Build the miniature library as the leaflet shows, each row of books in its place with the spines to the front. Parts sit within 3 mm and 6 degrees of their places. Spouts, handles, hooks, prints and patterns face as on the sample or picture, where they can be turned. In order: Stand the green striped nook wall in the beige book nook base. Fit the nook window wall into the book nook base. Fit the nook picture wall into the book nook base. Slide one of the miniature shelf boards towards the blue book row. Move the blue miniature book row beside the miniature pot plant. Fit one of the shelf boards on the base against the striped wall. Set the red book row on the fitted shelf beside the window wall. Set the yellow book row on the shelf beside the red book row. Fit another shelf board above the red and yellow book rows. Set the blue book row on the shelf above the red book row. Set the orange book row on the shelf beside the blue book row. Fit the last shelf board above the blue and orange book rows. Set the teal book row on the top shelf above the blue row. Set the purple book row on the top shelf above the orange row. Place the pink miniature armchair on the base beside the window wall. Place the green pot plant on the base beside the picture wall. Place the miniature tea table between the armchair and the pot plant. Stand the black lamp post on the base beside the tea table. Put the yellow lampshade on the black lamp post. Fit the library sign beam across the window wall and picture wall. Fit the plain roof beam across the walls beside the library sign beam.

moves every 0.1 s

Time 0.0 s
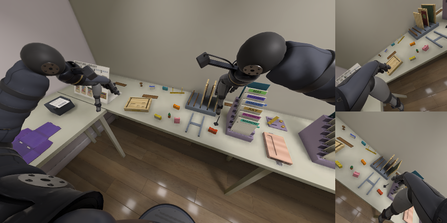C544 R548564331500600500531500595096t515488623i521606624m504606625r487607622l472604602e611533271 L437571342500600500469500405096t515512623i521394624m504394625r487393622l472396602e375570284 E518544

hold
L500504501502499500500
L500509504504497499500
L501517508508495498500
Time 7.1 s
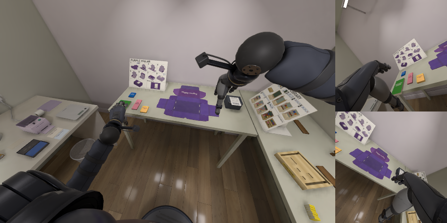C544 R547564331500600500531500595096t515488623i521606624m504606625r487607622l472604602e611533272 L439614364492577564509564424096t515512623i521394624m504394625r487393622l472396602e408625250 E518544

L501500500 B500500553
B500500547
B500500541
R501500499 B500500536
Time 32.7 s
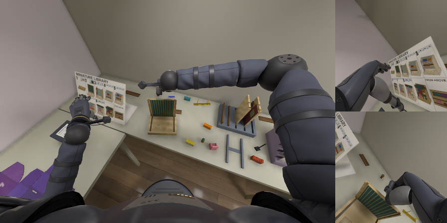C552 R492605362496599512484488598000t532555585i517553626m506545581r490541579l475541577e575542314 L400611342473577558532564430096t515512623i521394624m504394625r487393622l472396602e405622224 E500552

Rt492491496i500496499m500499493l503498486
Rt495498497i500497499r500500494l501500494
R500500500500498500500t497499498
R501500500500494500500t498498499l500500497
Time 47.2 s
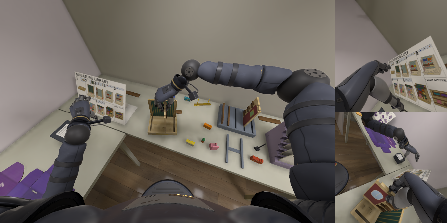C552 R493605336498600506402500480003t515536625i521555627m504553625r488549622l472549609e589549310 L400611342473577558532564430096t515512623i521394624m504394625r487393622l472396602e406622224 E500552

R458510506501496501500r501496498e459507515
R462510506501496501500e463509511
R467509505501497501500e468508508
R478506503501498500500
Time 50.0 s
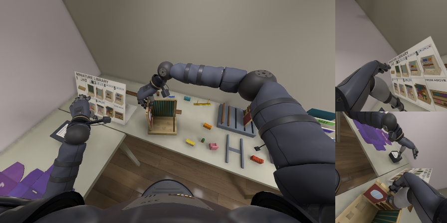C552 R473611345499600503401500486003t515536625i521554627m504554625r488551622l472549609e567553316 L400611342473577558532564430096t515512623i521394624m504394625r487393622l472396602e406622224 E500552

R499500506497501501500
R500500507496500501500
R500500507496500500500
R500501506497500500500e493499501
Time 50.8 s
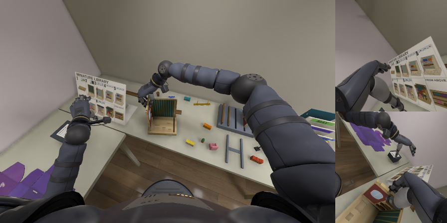C552 R472613349499600495401498486003t515536625i521554627m504554625r488551622l472549609e563557316 L400611342473577558532564430096t515512623i521394624m504394625r487393622l472396602e406622224 E500552

R500504500e500502500
R500504500e500500500
hold
hold
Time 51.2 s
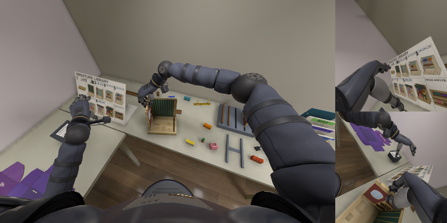C552 R472613349498600496401498487003t515536625i521554627m505553625r487550622l472549609e563556316 L400611342473577558532564431096t515512623i521394624m504394625r487393622l472396602e406622224 E500552

hold
R501498501
R501494500
R501493495502498500500
R501494488504496500500
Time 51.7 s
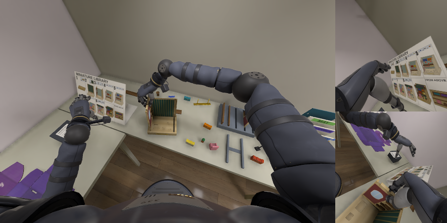C552 R473611347499600496401498485003t515536625i521554627m505554625r487550622l472549609e564555316 L400611341473577558532564430096t515512623i521394624m504394625r487393622l472396602e406622224 E500552

R501496485505495500500
R502497485505495500500
R502498486504495500500
R501498487504496500500
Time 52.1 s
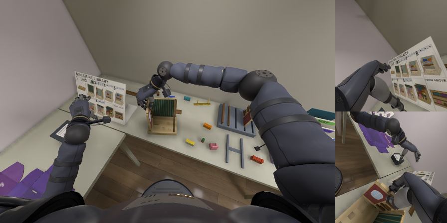C552 R473610342499600504402500478003t515536625i521554627m505554625r487550622l472549609e568553316 L400611342473577558532564430096t515512623i521394624m504394625r487393622l472396602e406622224 E500552

R501498490503497500500
R501498493502498500500
hold
R500500499
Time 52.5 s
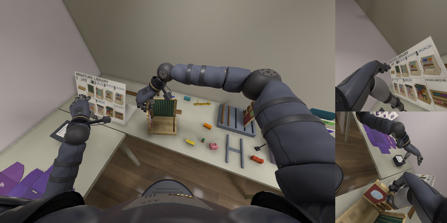C552 R473610339499600507403500475003t515536625i521554627m505554625r487550622l472549609e569552315 L400611342473577558532564430096t515512623i521394624m504394625r487393622l472396602e406622224 E500552

hold
hold
R499501502500501501500
R499502504501502501500
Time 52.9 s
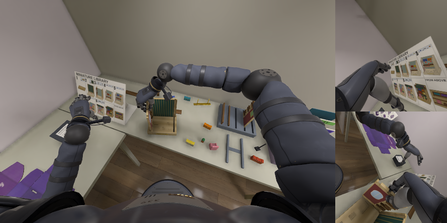C552 R473610339498600507403500476003t515536625i521554627m505554625r487550622l472549609e569553315 L400611342473577558532564430096t515512623i521394624m504394625r487393622l472396602e406622224 E500552

R500502505501502501500
R500502505501502500500
R500501506501502500500
R501500506e499498500
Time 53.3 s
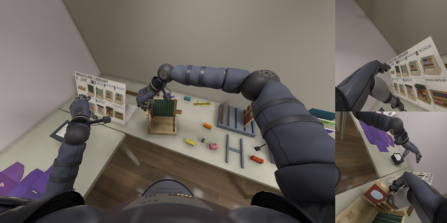C552 R473611342498600508402500479003t515536625i521554627m505554625r487550622l472549609e569553315 L400611342473577558532564430096t515512623i521394624m504394625r487393622l472396602e406622224 E500552

R503499504e501498500
R504499502e502497500
R504500500
R504499500
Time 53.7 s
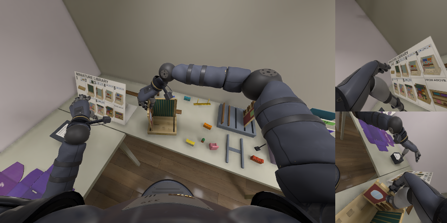C552 R474611343498600508402500479003t515536625i521554627m505554625r487550622l472549609e570552315 L400611342473577558532564430096t515512623i521394624m504394625r487393622l472396602e406622224 E500552

R504499500
R503499501
R502499502
R501500502
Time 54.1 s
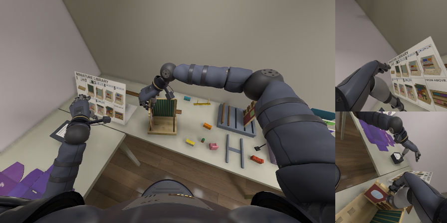C552 R476611343498600508402499479003t515536625i521554627m505554625r487551622l472549609e571552315 L400611342473577558532564430096t515512623i521394624m504394625r487393622l472396602e406622224 E500552

R498500502499502500500
R496500502499504500500t501520493r501494497l501499500
R495499503499505500500
R494499503499506500500
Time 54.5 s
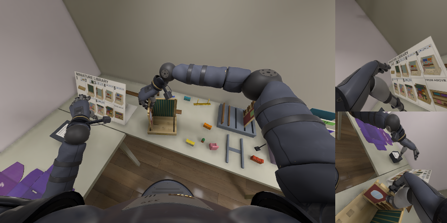C552 R474611344498600507402499482004t515535625i521554627m505554625r487551622l472549609e570552315 L400611342473577558532564430096t515512623i521394624m504394625r487393622l472396602e406622224 E500552

R494500503498506500500
R495500503498505500500
R497500505497503500500
R499499506496501501500
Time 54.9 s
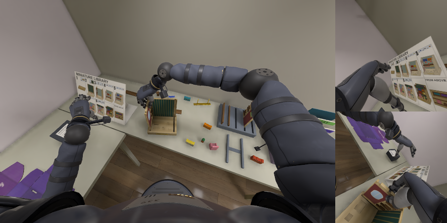C552 R472611346499600503400499490004t515535625i521554627m505553625r487550621l473549609e567552316 L400611342473577558532564430096t515512623i521394624m504394625r487393622l472396602e406622224 E500552

R500499507496500501500
R501500507496500500500
R501501505497500500500
R500502504498500500500
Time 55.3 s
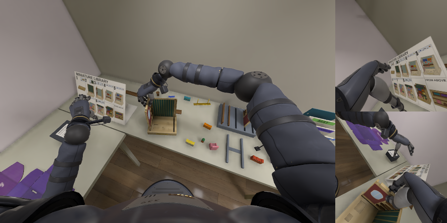C552 R472611348498600498400498491004t515535625i521554627m505553625r487550621l473549609e565555316 L400611342473577558532564430096t515512623i521394624m504394625r487393622l472396602e406622224 E500552

R500503502
R500504501
R500505500
R500505499
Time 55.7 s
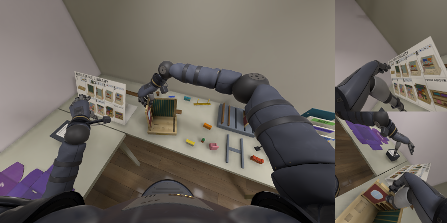C552 R472613349498600496400498491004t515535625i521554627m505553625r487550621l473549609e564556316 L400611342473577558532564430096t515512623i521394624m504394625r487393622l472396602e406622224 E500552

hold
hold
hold
R500505499t502531486i498479491m500496498
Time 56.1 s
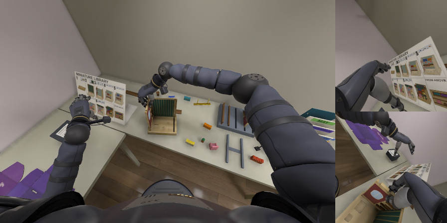C552 R472614349498600497400498491003t515535625i521554627m505553625r487550621l473549609e564557316 L400611342473577558532564430096t515512623i521394624m504394625r487393622l472396602e406622224 E500552

R500510497501500500500t505541477i498473486m500492496r502493497l500500499
R500512496t505542476i497473486
R500514496t504542476i496472486l500498499
R500516497r502493496l501499500e500505499
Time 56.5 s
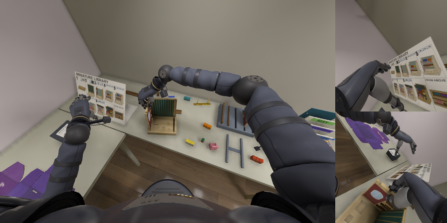C552 R472617348497600498400497491002t515536624i522554627m504553624r487550622l472548609e564558316 L400611342473577558532564431096t515512623i521394624m504394625r487393622l472396602e405622224 E500552

R501518498500500499500e500506499
R501518499e499508499
R501518499e499508499
R501514499
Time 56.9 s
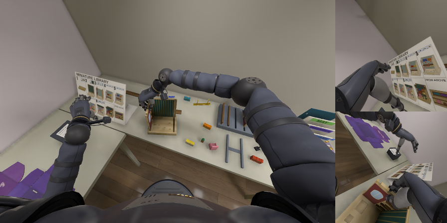C552 R472620348497600499400497491002t515536624i522554627m504553624r488550621l473549609e564559316 L400611342473577558532564431096t515512623i521394624m504394625r487393622l472396602e405622224 E500552

R501514499t506543475m501490495r500496498
hold
hold
R501510499t505541477i497473487m500491495
R501507499t504538480i497475488m499492496
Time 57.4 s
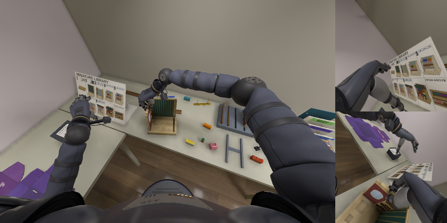C552 R472620348498600499400498491002t516537624i521554627m505553624r487550621l473549609e564559316 L400611342473577558532564431096t515512623i521394624m504394625r487393622l472396602e406622224 E500552

R500504499t504536482i497477489
R500503499t503527489i498482493m500495498r501497499
R500502499t501510497i499494498m501498499r500499500
Rt500499500i501501500m501501500r500501500l500501500
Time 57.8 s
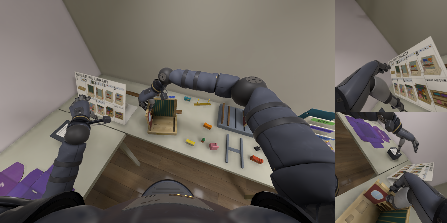C552 R472619348498600498400498491004t515535625i519555627m505553625r487551622l473549609e564559316 L400611342473577558532564430096t515512623i521394624m504394625r487393622l472396602e406622224 E500552

Rt501498500i502502500m501502500r500502500l500502500
R500500499t500498500i501503500m501503500r500504500l500503500
R501491499t500497500i500504500m501504500r500505500l500505500
R501480500t500491499i500515499m500511500r500513500l499515500
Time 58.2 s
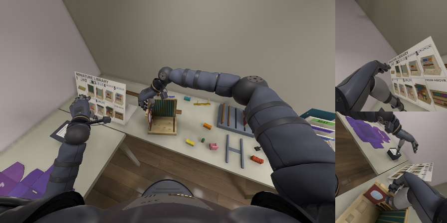C552 R472617347498600498400498491011t515532625i521559627m506557625r487556622l473553609e565558315 L400611342473577558532564430096t515512623i521394624m504394625r487393622l472396602e406622224 E500552

R500472500t500494500i500510499m499509501r500512500
R500470499i500506499m499507501e502483501
R500477500i500500499m499503500l501507500e503485500
R500487500t500501500i500499500l501504500e501491500
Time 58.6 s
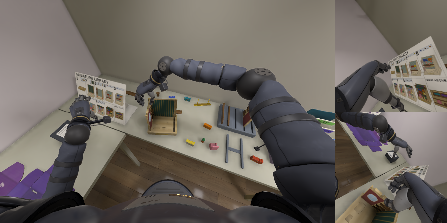C552 R472606347498600498400498491025t515526625i521567625m505566625r487566622l472567609e566552316 L400611342473577558532564430096t515512623i521394624m504394625r487393622l472396602e406621224 E500552

Ri500499500e500497500
hold
hold
R500499500
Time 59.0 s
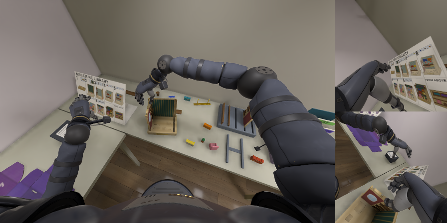C552 R472606347498600498400498491024t515527625i521566626m504567625r487566622l473569609e566551316 L400611342473577558532564430096t515512623i521394624m504394625r487393622l472396602e406622224 E500552

hold
hold
R511500500
R523501500500501500500
